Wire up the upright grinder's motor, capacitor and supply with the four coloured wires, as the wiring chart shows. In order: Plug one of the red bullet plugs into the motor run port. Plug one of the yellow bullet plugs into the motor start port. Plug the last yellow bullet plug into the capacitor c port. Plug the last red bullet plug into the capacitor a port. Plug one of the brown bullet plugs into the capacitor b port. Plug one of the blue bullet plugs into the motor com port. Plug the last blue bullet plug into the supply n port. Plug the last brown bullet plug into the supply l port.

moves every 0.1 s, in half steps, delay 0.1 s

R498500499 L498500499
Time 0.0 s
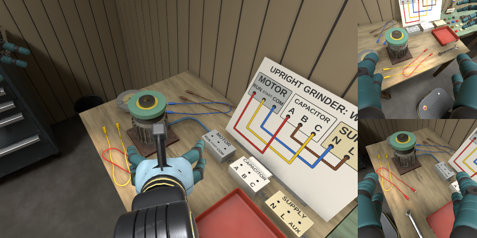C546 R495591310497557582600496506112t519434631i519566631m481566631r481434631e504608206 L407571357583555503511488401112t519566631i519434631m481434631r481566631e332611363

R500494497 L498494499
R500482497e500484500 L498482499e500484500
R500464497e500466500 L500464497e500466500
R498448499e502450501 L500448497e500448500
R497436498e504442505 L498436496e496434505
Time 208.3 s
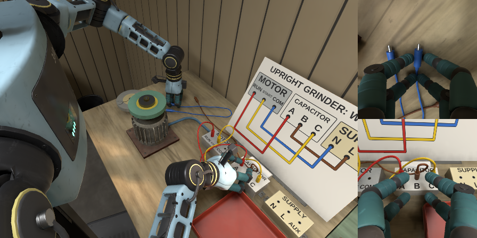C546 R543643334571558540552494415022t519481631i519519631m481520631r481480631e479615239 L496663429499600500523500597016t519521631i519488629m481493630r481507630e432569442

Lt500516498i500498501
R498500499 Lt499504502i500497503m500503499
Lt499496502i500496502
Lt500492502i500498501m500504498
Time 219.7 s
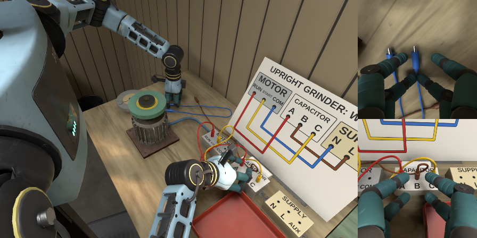C546 R543643334571558540552494415022t519481631i519519631m481520631r481480631e479615239 L495663429498600500523500597033t519527632i519478633m481493631r481507630e431569442

Lt500498500
Lt500499500
Lt500499500
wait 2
Li500514498
hold
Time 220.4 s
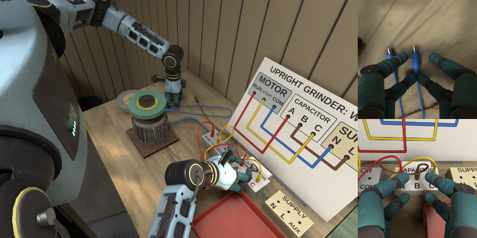C546 R543643334571558540552494415022t519481631i519519631m481520631r481480631e479615239 L495663429498600500523500597031t519525631i519478633m481493631r481507630e431569442

hold
Li500508498
Li500506498
Li500506498
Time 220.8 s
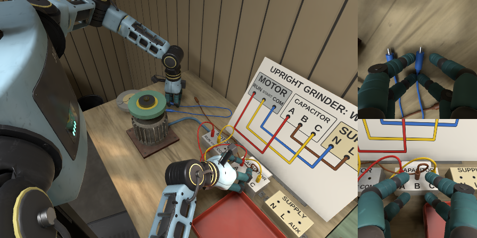C546 R543643334571558540552494415022t519481631i519519631m481520631r481480631e479615239 L495663430498600500523500597017t519525631i519491631m481493631r481507630e431569442

hold
hold
hold
hold
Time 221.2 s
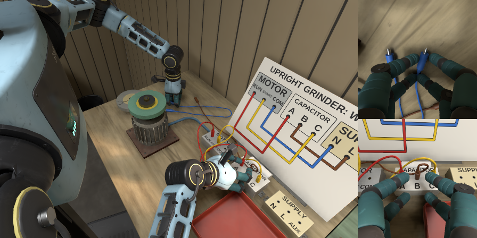C546 R543643334571558540552494415022t519481631i519519631m481520631r481480631e479615239 L495663430498600501523500597013t519525631i519496630m481493631r481507630e431569442

Lt500491500
Lt500483500
hold
Lt500484499
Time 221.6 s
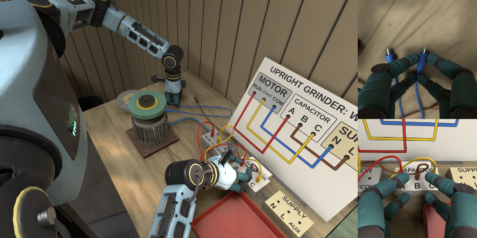C546 R543643334571558540552494415022t519481631i519519631m481520631r481480631e479615239 L495663430498600501523500597008t519517633i519493631m481493631r481507630e431569442

Lt500482496
Lt500479493
Lt500476488
Lt500477486
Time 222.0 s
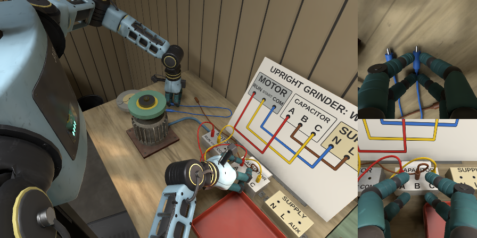C546 R543643334571558540552494415022t519481631i519519631m481520631r481480631e479615239 L495663430498600501523500597005t519507632i519485633m481492631r481507630e431569442

Lt499484488
Lt499491490
Lt499499496
hold
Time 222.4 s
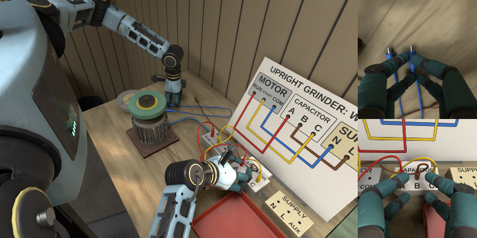C546 R543643334571558540552494415022t519481631i519519631m481520631r481480631e479615239 L495662430498600501523500597001t518498625i519481634m481491631r481507630e431569442

hold
hold
Lt500517508i500499500
Lt500525507
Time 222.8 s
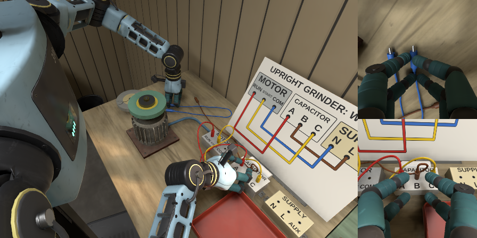C546 R543643333571558540552494415022t519481631i519519631m481520631r481480631e479615239 L495662429498600500522500597001t518501625i519484633m481491631r481507630e431569442

Lt500527507
Lt500522502i500499501
Lt500511500
Lt500501499
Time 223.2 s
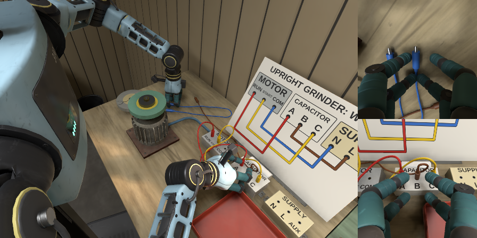C546 R543643334571558540552494415022t519481631i519519631m481520631r481480631e479615239 L495663429498600500523500597031t518531633i519484633m481492630r481507630e431569442

Lt500496499
Lt500496499
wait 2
L498502499502500501500
L498500499502500504500
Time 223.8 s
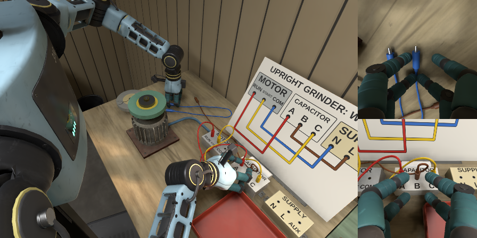C546 R543643334571558540552494415022t519481631i519519631m481520631r481480631e479615239 L495663429498600500523500597028t518529631i519484633m481492630r481507630e431569442

hold
hold
L498504499i500499500
L498506499
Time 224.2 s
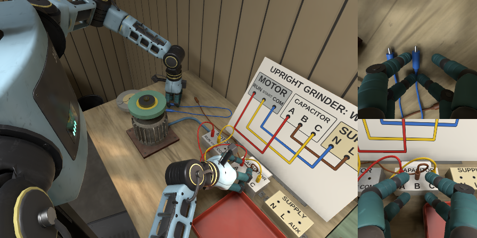C546 R543643334571558540552494415022t519481631i519519631m481520631r481480631e479615239 L495663430496600501522500597029t518529631i519484634m481492630r481507630e432569442

L498508499
L498508499
hold
hold
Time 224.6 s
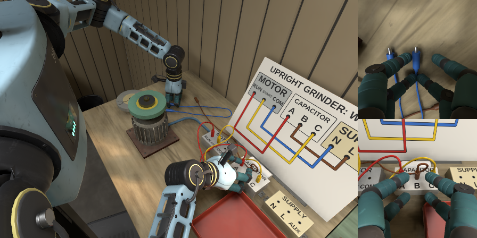C546 R543643333571558540552494415022t519481631i519519631m481520631r481480631e479615239 L495663429496600501522500597028t518529631i519485633m481493630r481507630e432569441

Lt501485500
Lt501483500
Lt501484500
hold
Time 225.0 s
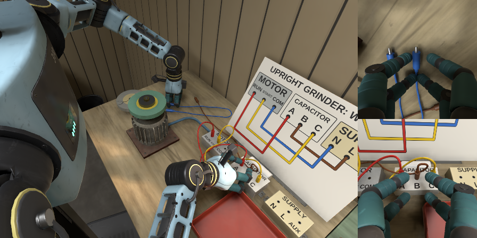C546 R543643334571558540552494415022t519481631i519519631m481520631r481480631e479615239 L495663429496600501522500597014t519515632i519485633m481493630r481507630e432569441

hold
Lt500498499
Lt499497499
Lt499497498
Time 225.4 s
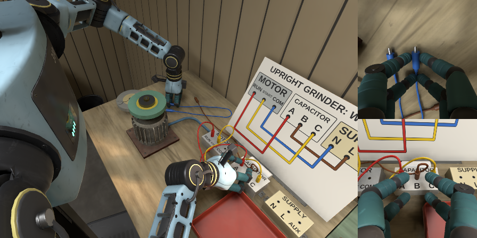C546 R543643334571558540552494415022t519481631i519519631m481520631r481480631e479615239 L495663429496600501522500597010t519510631i519484633m481493630r481507630e432569441

Lt499497498
Lt499497498
hold
L498508499t500498500
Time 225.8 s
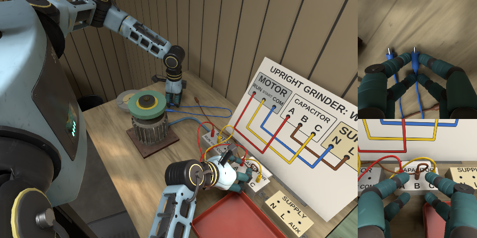C546 R543643334571558540552494415022t519481631i519519631m481520631r481480631e479615239 L495663429496600501522500597009t518509630i519484633m481493630r481507630e432569441

Lt501499501
Lt502500502
Lt503500501
hold
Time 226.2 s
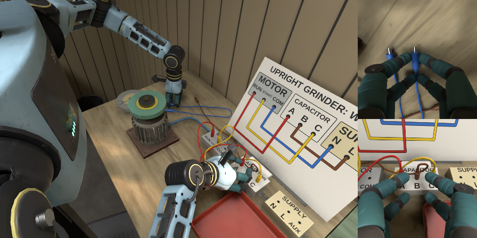C546 R543643334571558540552494415022t519481631i519519631m481520631r481480631e479615239 L495663429496600501522500597010t519510632i519484633m481493630r481507630e432569441

Lt501499499
Lt499499498
Lt497499497
L498504499t496498497
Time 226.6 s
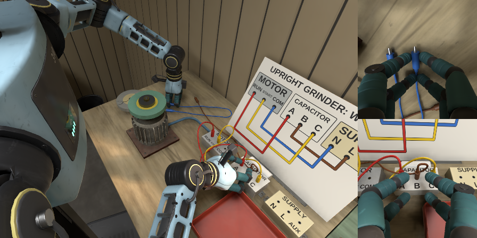C546 R543643333571558540552494415022t519481631i519519631m481520631r481480631e479615239 L495663429496600501522500597009t520510631i519484632m481493630r481507630e432569441

Lt496498498
hold
Lt500499502
L498500499500500500500t503499503
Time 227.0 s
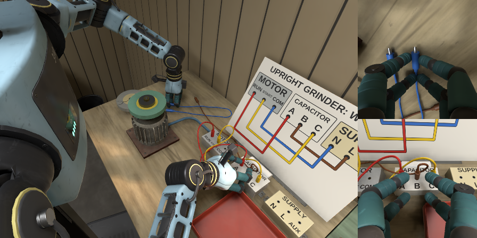C546 R543643334571558540552494415022t519481631i519519631m481520631r481480631e479615239 L495663429496600501522500597009t516509629i519484633m481493630r481507630e432569441

Lt507499504
Lt508499502
Lt507499500
Lt502500498
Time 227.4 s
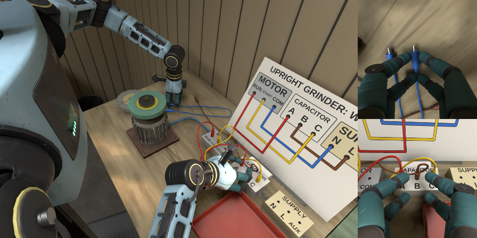C546 R543643334571558540552494415022t519481631i519519631m481520631r481480631e479615239 L495663430496600501522500597010t523508633i519483634m481493630r481507630e432569441

Lt497498495i500502498
Lt492500496i500507497
L498500499t493498494
Lt494497496
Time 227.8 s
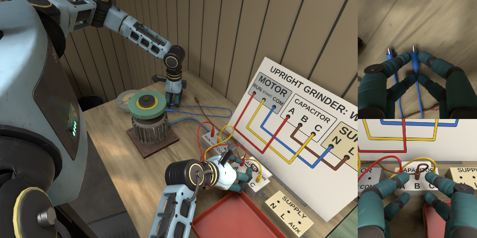C546 R543643334571558540552494415022t519481631i519519631m481520631r481480631e479615239 L495663430496600501522500597008t519509629i519484632m481493630r481507630e432569441

Lt494494498i500505498
Lt497493502i500505497
Lt498495502i500506497
Lt500496501
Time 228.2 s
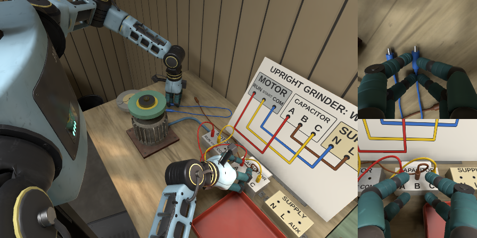C546 R543643334571558540552494415022t519481631i519519631m481520631r481480631e479615239 L495663430496600501522500597003t513505629i519486631m481492630r481507630e432569442

Li499506497
Li499506497
hold
hold
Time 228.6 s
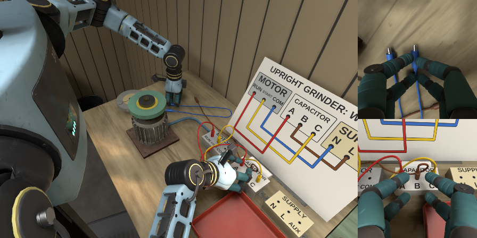C546 R543643334571558540552494415022t519481631i519519631m481520631r481480631e479615239 L495662430496600501522500597001t513504630i519487630m481492631r481507630e432569442

Lt505511502i500496502m500491501r500509501
Lt505516501i500495502m500489500
Lt505516501i500494503m500489500
Lt503506500
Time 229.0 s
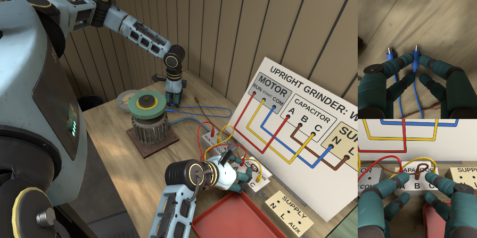C546 R543643334571558540552494415022t519481631i519519631m481520631r481480631e479615239 L495663430496600501523500597015t517516631i519485631m481485631r481513631e432569441

Lt501499500i500499500m500499500r500503500
L498496499t500496500m500502500r500503500
L497492498i500501499m500503500
L496490495500500497500
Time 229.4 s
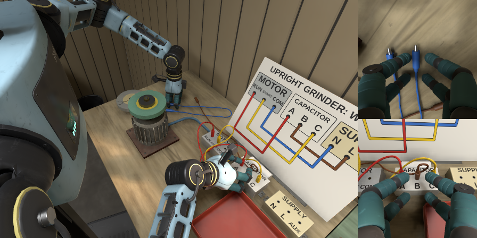C546 R543643334571558540552494415022t519481631i519519631m481520631r481480631e479615239 L495663430496600501523500597017t519517631i519483631m481482631r481516631e432569442

L495490494
L496494495500500497500r500499500
L497496498
hold
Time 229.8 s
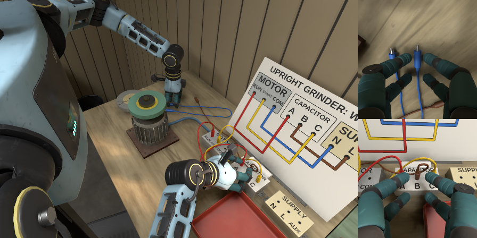C546 R543643334571558540552494415022t519481631i519519631m481520631r481480631e479615239 L494661429497600500523500597016t519516631i519484631m481484631r481516631e430568442

hold
hold
Lm500510499r500490499
hold
Lr500492499
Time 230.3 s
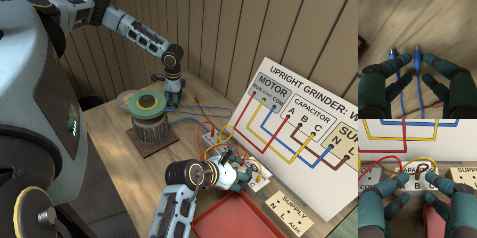C546 R543643334571558540552494415022t519481631i519519631m481520631r481480631e479615239 L494661429497600500523500597016t519516631i519484631m481488631r481512631e430568442

hold
Lr500499500
Lm500501500
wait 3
L500502497
L500506497
L498510499
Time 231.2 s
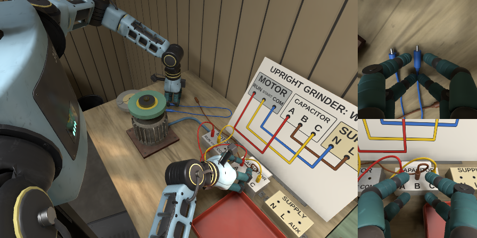C546 R543643334571558540552494415022t519481631i519519631m481520631r481480631e479615239 L494662429497600500523500597016t519516631i519484631m481493630r481507630e431568442

L498510499
L498510499
L498508499
Lm500502500r500499500
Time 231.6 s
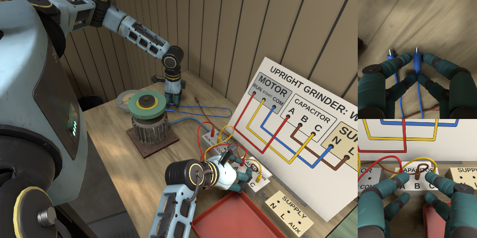C546 R543643334571558540552494415022t519481631i519519631m481520631r481480631e479615239 L494663429498600500523500597016t519516631i519484631m481493630r481507630e431569442

L498506499500500500500r500498500
Lm500503499
Lm500504499r500497499
Lr500496499
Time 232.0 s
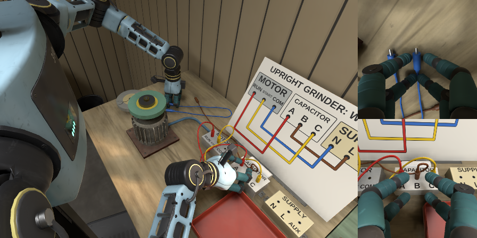C546 R543643334571558540552494415022t519481631i519519631m481520631r481480631e479615239 L494663429498600500523500597016t519516631i519484631m481493630r481507630e431569442

Lm500505499
hold
Lm500501500r500499500
Lm500500499
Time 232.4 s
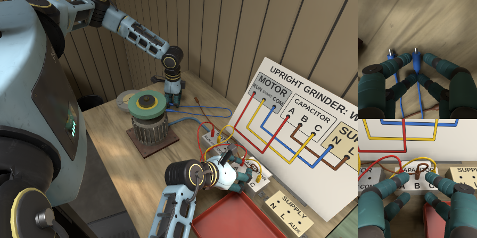C546 R543643334571558540552494415022t519481631i519519631m481520631r481480631e479615239 L494663429498600500523500597016t519516631i519484631m481494630r481507630e431569442

L498506499500500503500r500499499
L498506499501500506500m500501499
Lr500499499
Lm500501500
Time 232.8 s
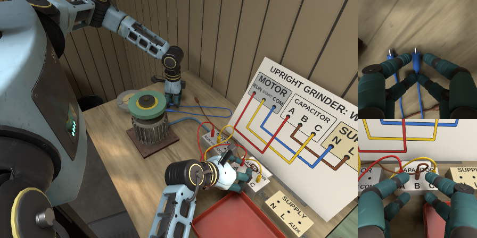C546 R543643334571558540552494415022t519481631i519519631m481520631r481480631e479615239 L494663429497600501523500597016t519516631i519484631m481493630r481507630e432569441

hold
hold
Lt500493500i500505500m500501501r500499501
Lt499492500
Lm500502501r500499502
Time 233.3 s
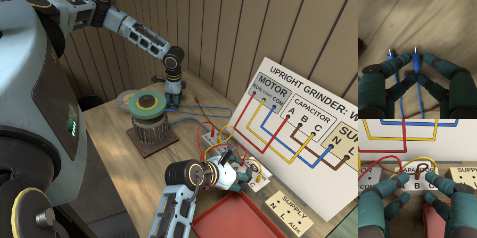C546 R543643334571558540552494415022t519481631i519519631m481520631r481480631e479615239 L494663429496600501523500597011t519513631i519486631m481493630r481507630e432569441

L498506499t500496500i500505500r500498502
Li500508499m500503501r500498501
Li500511498m500503500
hold
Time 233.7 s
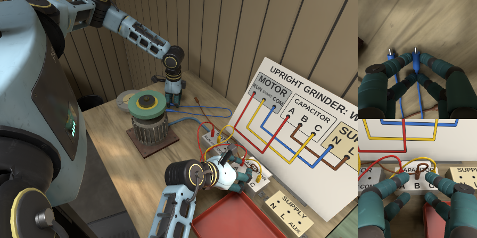C546 R543643334571558540552494415022t519481631i519519631m481520631r481480631e479615239 L494663429497600501522500597008t519511632i519487632m481493631r481506631e432569442

hold
Li500503497m500500498r500500498
Li500502497m500498498r500503498
Li500501497m500497498r500504498
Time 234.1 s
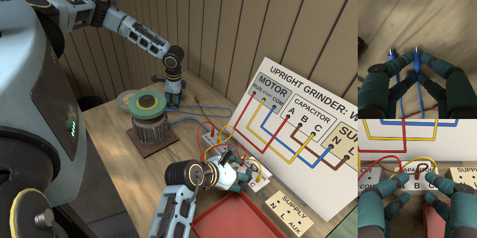C546 R543643334571558540552494415022t519481631i519519631m481520631r481480631e479615239 L494663429496600501522500597008t519511632i519487632m481493631r481507631e432569441

Li500505496m500500499r500500499
Li500509496m500501500r500498500
Li500512497m500502501
Li500510499
